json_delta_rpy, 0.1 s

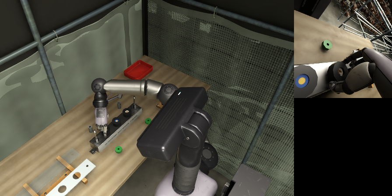R 496 -90 63, 1 -1 -100, -63 77 -1, 29, tips 12 12 105, 13 69 106, 5 38 53, -8 36 47. Base. Camera -95 355 977, 44 -55 -71, -79 -62 -1

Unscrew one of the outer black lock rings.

{"arm": {"position": {"x": 0.4, "y": -0.3, "z": -0.5}, "rotation": {"roll": 0.1, "pitch": 0.0, "yaw": -11.7}, "grip": 0.46, "thumb": {"thumb_x": -0.2, "thumb_y": -1.0, "thumb_z": 0.0}, "index": {"index_x": 0.0, "index_y": 1.8, "index_z": 0.0}, "middle": {"middle_x": 0.0, "middle_y": -1.0, "middle_z": 3.0}, "ring": {"ring_x": 0.0, "ring_y": -1.0, "ring_z": 2.5}}}
